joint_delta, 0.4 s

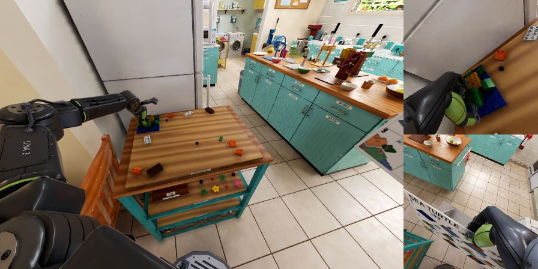R joints 134 52 -87 46 -104 112 -128, 478 -502 1289, 7 41 -91, 54 -78 -32, 0, tips 15 40 124, 20 53 126, 4 54 126, -14 51 121, -27 51 109. L joints 104 68 -121 71 71 -48 53, 553 582 898, 1 1 -100, -79 -62 -1, 20, tips 17 -22 107, 17 -70 108, 6 -44 67, -10 -41 60, -21 -41 54. Torso joints 384. Base. Head 24 41. Camera 100 34 1361, 69 30 -66, 40 -92 0

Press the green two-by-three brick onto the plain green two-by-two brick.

R501497500495499501498501t502518493i500485494m500499500r501497498l500500500 L505497488498504505502497t500499499i501503499m500500500r500499500l501500500
